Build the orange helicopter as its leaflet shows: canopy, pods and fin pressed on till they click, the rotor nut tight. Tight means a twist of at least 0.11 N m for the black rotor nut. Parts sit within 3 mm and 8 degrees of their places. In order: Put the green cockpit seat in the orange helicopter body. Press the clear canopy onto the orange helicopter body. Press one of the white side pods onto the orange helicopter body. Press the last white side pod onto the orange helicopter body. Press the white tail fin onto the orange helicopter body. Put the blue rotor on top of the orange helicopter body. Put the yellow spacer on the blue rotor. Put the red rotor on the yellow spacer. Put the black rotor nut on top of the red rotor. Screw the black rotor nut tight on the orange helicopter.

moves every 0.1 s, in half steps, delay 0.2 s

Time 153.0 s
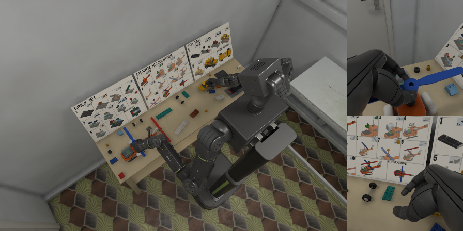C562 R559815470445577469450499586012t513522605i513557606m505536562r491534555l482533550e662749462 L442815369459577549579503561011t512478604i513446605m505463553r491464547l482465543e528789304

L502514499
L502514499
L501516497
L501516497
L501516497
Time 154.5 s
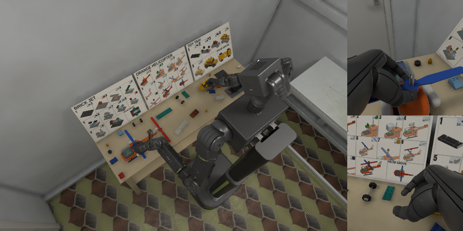C562 R559815470445577469450499586012t513522605i513557606m505536562r491534555l482533550e662749462 L442825369459577549579503561011t512478604i513446605m505463553r491464547l482465543e530790306

L501506497
hold
hold
Lt500488497
Lt500494499i501506499
Lt500501500i500499500
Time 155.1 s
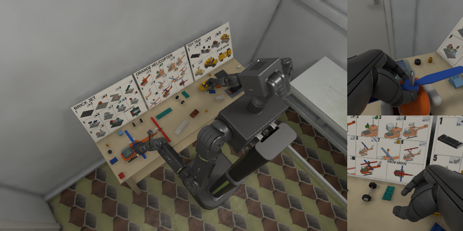C562 R559815470445577469450499586012t513522605i513557606m505536562r491534555l482533550e662749462 L442826369459577549579503561012t513478604i513445606m505463553r491464547l482465543e530790306

hold
Lt500502500i500499500
L500500500t500502500i500498500
Lt500503500i500497500
Lt500508500i500491500m500501504r500501503l500501503
Lt500506500m500500505
Lm500500506l501501505
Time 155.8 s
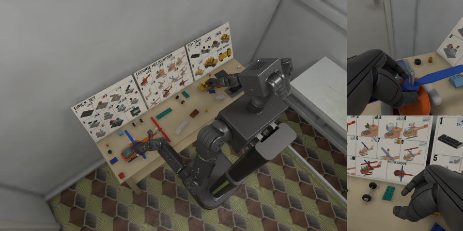C562 R559815470445577469450499586012t513522605i513557606m505536562r491534555l482533550e662749462 L442826369459577549579503561017t513481604i513442606m505463553r491464547l482465543e530790306

Lm500500505r501502503
Lm500500504r501502503l500500502
Ri500499500 Lm500500503l500500501
R504510485501508497500t500495500i500505500 L502482495m500500502r500500502l500500501
R512526465502518495500t500489500i500510500 L506456490r500499502l501501502
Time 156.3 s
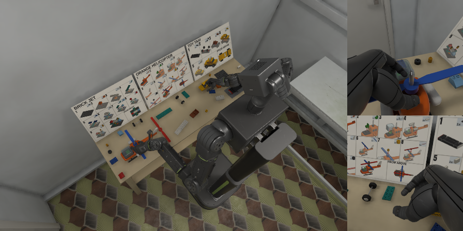C562 R559815470445577469450499586012t513522605i513557606m505536562r491534555l482533550e662749462 L442826369459577549579503561025t513487604i513435606m505463561r492467553l482466548e530790306

R523548436503532492500t500484500i500515500 L511430486500504500500
R531568410504546489500t500482500i500517500e496576458 L516412483498508496500e485476459
R536580394503556488500i500512499 L521392483495518489500e461460441
R536582390505558487500 L526370485491534480500e434438425
R533572400503552488500 L535362490487550473500e416418416
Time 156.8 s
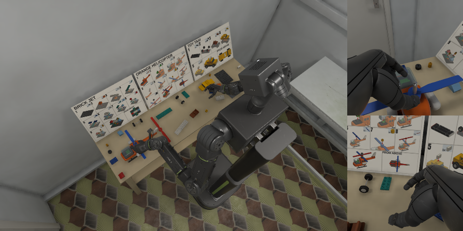C562 R562823461444580479465500594039t512504605i513575606m505536562r491534555l482533550e663755459 L444816367461577550580502560026t513487604i513435606m505463562r492466555l482467550e530789303

R528560418504544489500 L543364493485564467500e401388403
R520540444503530492500 L550384498486576471500e405358397
R513524467502518495500 L557410504490582474500e427356406
R506510484 L560434509497586479500e464388429
L560448509504586485500e495428452
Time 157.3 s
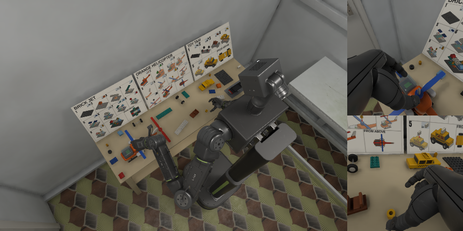C562 R568836445446584497494500600045t513500605i513578605m505536562r491534555l482533550e659772448 L451792365492586551595491529026t513487604i513435606m505463562r492466555l482467550e516773286

L557466508510586493500e520464466
L554484507516584501500e538498482
L550518507523580507500e548514488
L543556506528576513500
L536574505527562516500
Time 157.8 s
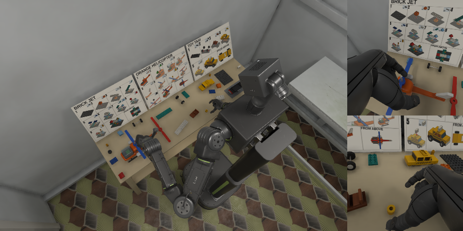C562 R568837444447585499497500600045t513500605i513578605m505536562r491534555l482533550e658774446 L464785366527584548595485474026t513487604i513435606m505463562r492466555l482467550e513758276

L526572503525548515500
L516552501517530512500
L509530500
hold
hold
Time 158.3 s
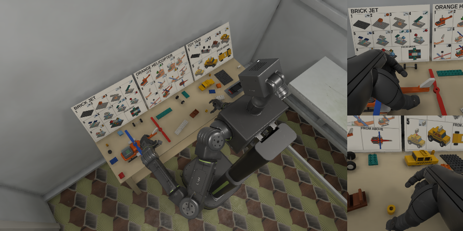C562 R568837444447585499497500600045t513500605i513578605m505536562r491534555l482533550e658774447 L470796367537579548580499440026t513487604i513435606m505463562r492466555l482467550e521762276

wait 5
R503500501
hold
hold
hold
R500504500t500499500i500498501
R494522501t500505500i500492501
R485542501t500511500i500487500
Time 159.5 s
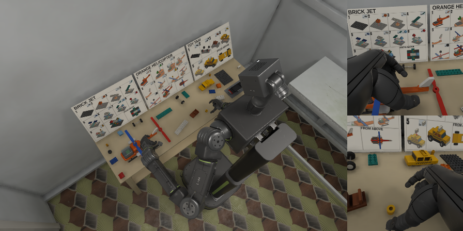C562 R568837444447585499497500600045t513500605i513578605m505536562r491534555l482533550e658774447 L470798367537579548579500439026t513487604i513435606m505463562r492466555l482467550e521762276

R482554500498500501500i500490500
R481554498t500509500i500496500
R484550499t500503500i500499500
R486544498i500494499m500500499
R491532500t500499500i500497500m500501500
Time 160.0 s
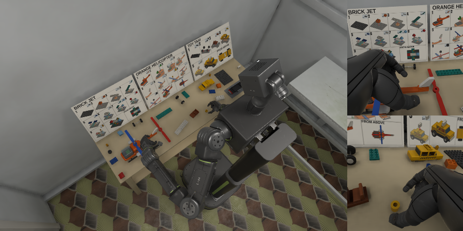C562 R566844444447585498497500600029t513510605i513566606m505536562r491534555l482533550e655777444 L470798367537579548579500439026t513487604i513435606m505463562r492466555l482467550e521762276

Rt500504500
Ri500497500
Rt501509499i501491499m500500498r500500498l500501499
Rt500503500i500495500m500499500r501500500l501500500
Rt500505500i500495500r500500501
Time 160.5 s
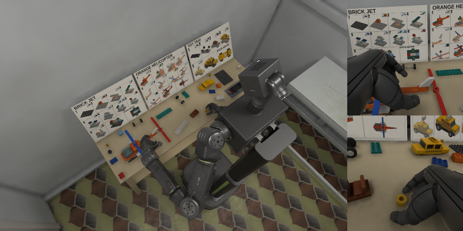C562 R563850444447585498496500600024t513513605i513563606m505537562r491534555l482533550e652780443 L470798367537579548579500439026t513487604i513435606m505463562r492466555l482467550e521762276

Rt499504500i499496500m500500501r500500501l500500501
Rt500505500i500495500
Rt500505500i500495500
Rt500505500i501495500
Rt500505500i501495500
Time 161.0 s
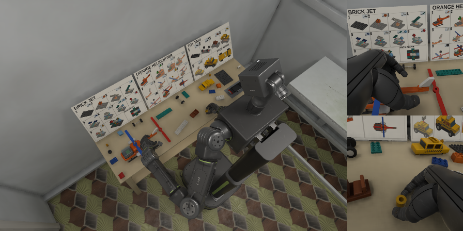C562 R563850444447585498496500600012t513521605i513554605m506536562r492534555l482533550e652780442 L470798367537579548579500439026t513487604i513435606m505463562r492466555l482467550e521762276

Rt500501500i500498500
Rt500506498i500495498r500500499l501500499
Rt500510497i501490496m500500497r500500497l501500498
Rt501513496i502488496
Ri502489496l500500498
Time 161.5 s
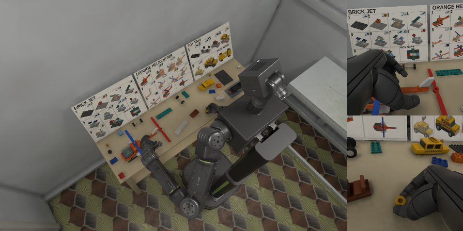C562 R563850444447585498496500600008t513524605i513551606m506537562r492534555l482533550e652780443 L470798367537579548579500439026t513487604i513435606m505463562r492466555l482467550e521762276

Ri502488496m500500497r500500498l500500498
Rr500500498
Rm500500497r500500498l501500498
hold
Rm500500497r500500498l500501498
hold
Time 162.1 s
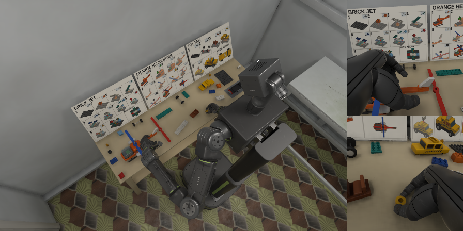C562 R563850444447585498496500600006t513525604i513550605m506537557r492534551l482533546e652780442 L470798367537579548579500439026t513487604i513435606m505463562r492466555l482467550e521762276

R502496499
R500476500m500501498r500501498l500501498e502490513
R497452499500498500500
R483432492500496500500
R465426486500490500500
R434424472500482500500r500501499
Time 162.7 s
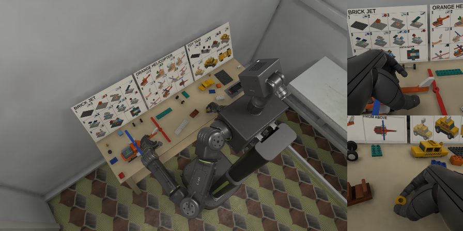C562 R563846444447585498496500600006t513525604i513550605m506538553r492535548l482535543e652779444 L470798367537579548579500439026t513487604i513435606m505463562r492466555l482467550e521762276

R404424461500476500500e438512518
R383424454500470500500e414518519
R371424448500468500500e398518518
R368426445500466500500e390514515
R368424445500464500500e384510513
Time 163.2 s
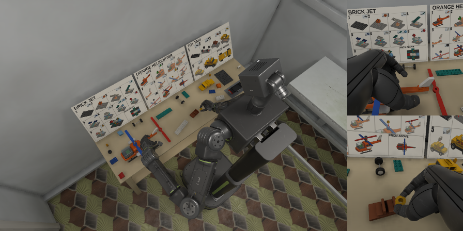C562 R548831438448585491483500599006t513525604i513550605m506538553r492535547l482535543e645780447 L470798367537579548579500439026t513487604i513435606m505463562r492466555l482467550e521762276

R368424445500464500500e379502511
R368422445500464500500e374496509
R368422445499466503500e370488506
R370424444499466503500e370480502
R376426448499468503500e375472497
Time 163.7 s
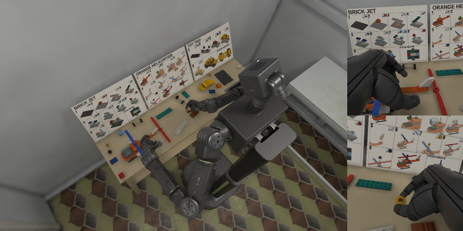C562 R522817427452585479461500592006t513525604i513550605m506538553r492535547l482535543e622782449 L470798367537579548579500439026t513487604i513435606m505463562r492466555l482467550e521762276

R384430451500470500500
R406442460500474500500
R430454469500480500500
R458472482
R480484490
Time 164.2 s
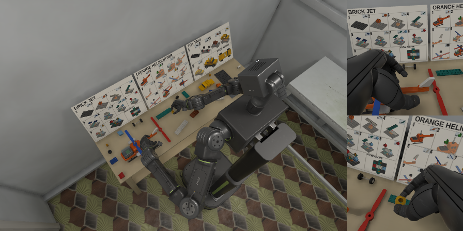C562 R499805418457585470444501583006t513525604i513550605m506538553r492535547l482535543e599777449 L470798367537579548579500439026t513487604i513435606m505463562r492466555l482467550e521762276

hold
hold
hold
hold
B500502500
B500509500
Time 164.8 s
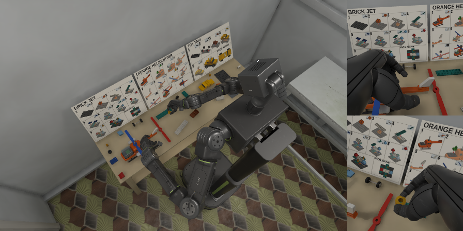C562 R495802416458585468441500580006t513525604i513550605m506538553r492535547l482535543e594775448 L470798367537579548579500439026t513487604i513435606m505463562r492466555l482467550e521762276

B499519500
B499530500
B498539500
B498546500
B498552500
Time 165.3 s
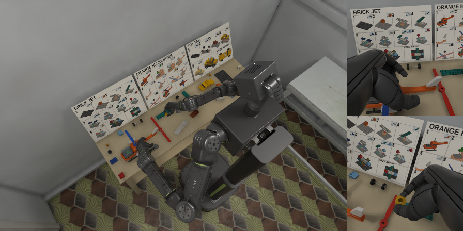C562 R489802411457585468441500580006t513525604i513550605m506538553r492535547l482535543e588775443 L463797362537579548579500439026t513487604i513435606m505463562r492466555l482467550e516762271

R502498499 B498556500
B497559500
B497559500
B498558500
B498554500
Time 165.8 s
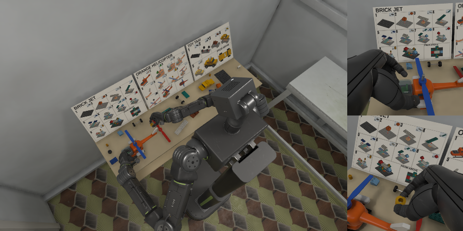C562 R466802392458585468441501580006t513525604i513550605m506538553r492535547l482535543e567775426 L441798343537579548579500439026t513487604i513435606m505463562r492466555l482467550e495762254

B498549500
B498541500
B499533500
B499524500
B500514500
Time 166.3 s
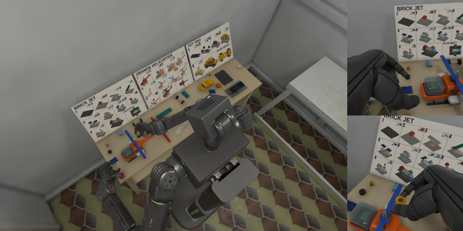C562 R446802375458585469441500580006t513525604i513550605m506538553r492535547l482535543e546775409 L421798327538579549579500439026t513487604i513435606m505463562r492466555l482467550e474762237

Rt503512497r499501500
hold
hold
hold
Rt500512497
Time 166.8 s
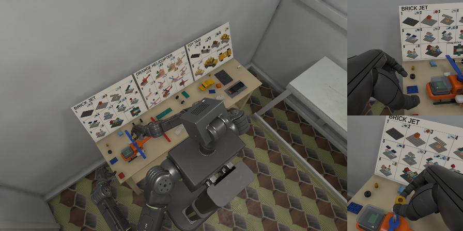C562 R443802373458585468441500581006t514525605i513550605m506538553r491536547l482535543e541775405 L417798324537579548579500439026t513487604i513435606m505463562r492466555l482467550e469762232

hold
hold
hold
hold
hold
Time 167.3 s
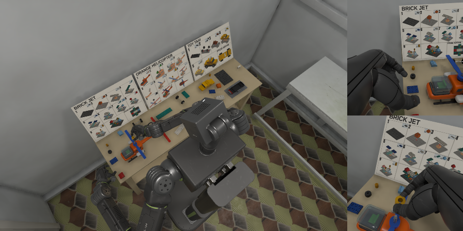C562 R442802372458585468441500580006t514525605i513550605m506538553r491536547l482535543e541775404 L417798324538579549579500439026t513487604i513435606m505463562r492466555l482467550e469762232

hold
R501520493500498500500
R499542489498496501500
R501556488
R503554492499496503500
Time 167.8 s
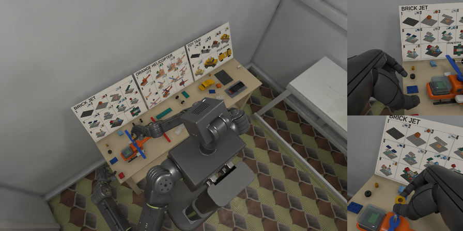C562 R442803372458585468440500580006t514525605i513550605m506538553r491536547l482535543e541776404 L417798324538579549579500439026t513487604i513435606m505463562r492466555l482467550e469762232

R503536496
R504520498
R504508498500500500500
hold
hold
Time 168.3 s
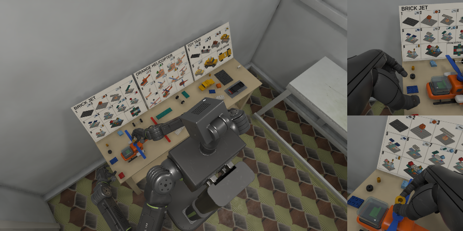C562 R442812371458584467439500579006t514525605i513550605m506538553r491536547l482535543e543779402 L417798324537579548579500439026t513487604i513435606m505463562r492466555l482467550e469762232

Rt499512496
hold
hold
hold
R503496501
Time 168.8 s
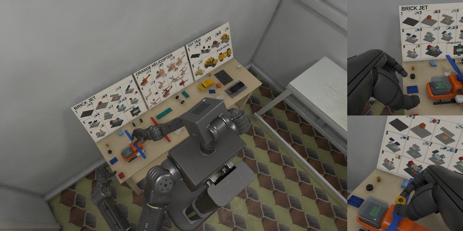C562 R442812371458585467439501579006t512525604i513550605m506538553r491536547l482535543e543779402 L417798324537579548579500439026t513487604i513435606m505463562r492466555l482467550e469762232

hold
hold
Rt502512497
hold
hold
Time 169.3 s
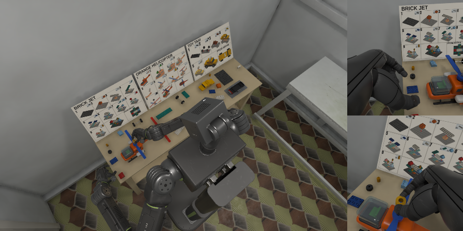C562 R442812371458585467439501579006t512525604i513550605m506538553r491536547l482535543e543779402 L417798324537579548579500439026t513487604i513435606m505463562r492466555l482467550e469762232

R504502498
R502506499501500502500
R502510499502500504500
R503512501
R503514501502500504500
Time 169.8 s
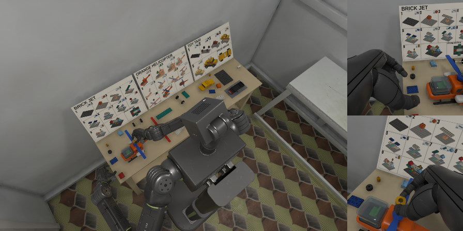C562 R442812371458585467439500579006t513525604i513550605m506538553r491536547l482535543e543779402 L417798324537579548579500439026t513487604i513435606m505463562r492466555l482467550e469762232

R503516501e503502501
R503516501
R502514499
R502514499
R504514498
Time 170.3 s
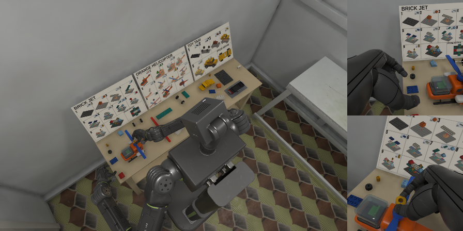C562 R442815371456584468439498579006t513525604i513550605m506538553r491536547l482535543e544780401 L417798324537579548579500439026t513487604i513435606m505463562r492466555l482467550e469762232

R504516500
R504516500
R503514501
R502514499
R502514499
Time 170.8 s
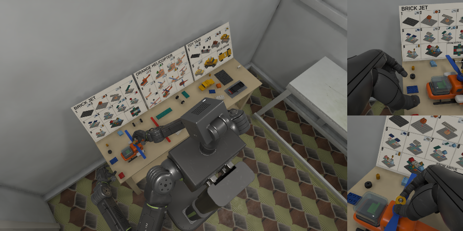C562 R442818371456584468439499579006t513525604i513550605m506538553r491536547l482535543e544780400 L417798324537579548579500439026t513487604i513435606m505463562r492466555l482467550e469762232

R502514499
R504514498
R504514498
R504514500t503512497
R503512501
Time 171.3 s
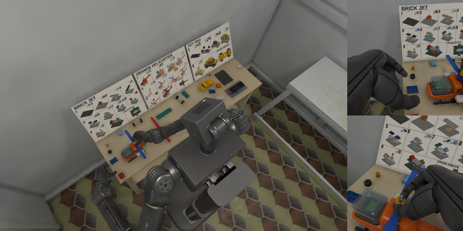C562 R442821371456584468439498579006t513525605i513550605m506538553r491536547l482535543e544781399 L417798324537579548579500439026t513487604i513435606m505463562r492466555l482467550e469762232

hold
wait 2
Rt500510497i501490497
Rt500504499i501496499
Rt500499500i500501500
Rt500499500
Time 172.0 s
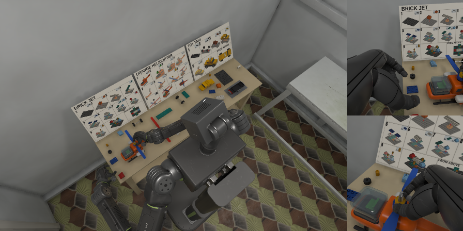C562 R442823371456584468439498579007t514525605i513550605m506538553r491536547l482535543e545782398 L417798324537579548579500439026t513487604i513435606m505463562r492466555l482467550e469762232

Rt500498500i499502500
Rt500498500i499502500
Rt500495500i500506500m500500501r500500501l500500501
Rt499491500i500511500m500498503r500498503l500500502
Rt498491499i500511499m500497505r500499503l500499502
Rt498493499i500506500m500499506r500499505l501498505
Ri500501500m500500505l500499503
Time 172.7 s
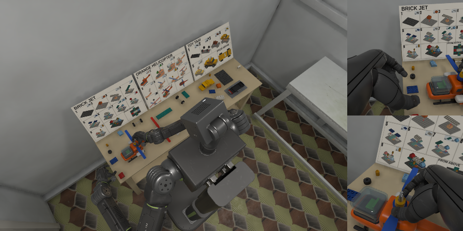C562 R442823371456584468439499579018t514517605i513559606m506537555r491535549l482535544e544782398 L417798324537579548579500439026t513487604i513435606m505463562r492466555l482467550e469762232

Rt499502500m499501505r500499505l501499505
Rt500506500i500497500l500500502
Rt500508500i500496499m500500499r501500500l501500500
R504496500i500496499r500500497l500500498
R507474501t500505500i500496500m500500497
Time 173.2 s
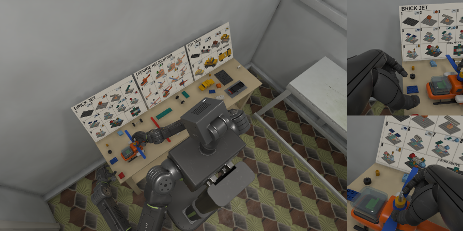C562 R442823371456584468439499579020t513516604i513561605m505536562r491534555l482533550e544782398 L417798324537579548579500439026t513487604i513435606m505463562r492466555l482467550e469762232

R513450505499500503500t500495501i500505501m500500502r500500502l500500502e506486522
R540442505497508508500t500489501i500511501m500500502r500500502l500500501e533496522
R572450503494520516500t500483500i500516500l500500501e568514512
R613472500492534526500t500484500i500515500m500501501r500500501l500500501e615540490
R646492495490546536500e652552466
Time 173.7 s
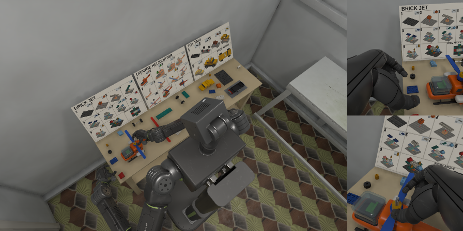C562 R445817372454583468440498580025t513514605i513566606m505536562r492534555l482533549e546781401 L417798324538579548579500439026t513487604i513435606m505463562r492466555l482467550e469762232

R667508494488554541500i500505500e675552444
R675518497487560544500e680540428
R663532518487566537500e675532402
R644548542489572527500e653526374
R600566576490572507500e601524372
